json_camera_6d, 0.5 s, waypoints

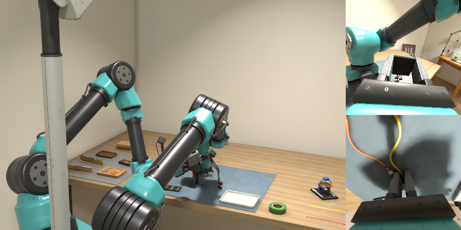R 105 273 1849, -3 97 24, 90 13 -42, 11. L 76 148 1653, 88 -37 28, 38 24 -89, 44. Camera 739, 1 -97 -25
{"right": {"position": [0.105, 0.273, 1.849], "rotation": [0.434, -0.204, 0.878, 0.901, 0.127, -0.416], "gripper": 0.011}, "left": {"position": [0.076, 0.148, 1.653], "rotation": [-0.264, -0.897, -0.354, 0.385, 0.239, -0.892], "gripper": 0.044}}

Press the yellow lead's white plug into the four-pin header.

{"right": {"position": [0.109, 0.214, 1.826], "rotation": [0.434, -0.213, 0.875, 0.901, 0.127, -0.416], "gripper": 0.000}, "left": {"position": [0.076, 0.148, 1.654], "rotation": [-0.264, -0.897, -0.355, 0.386, 0.239, -0.891], "gripper": 0.034}}
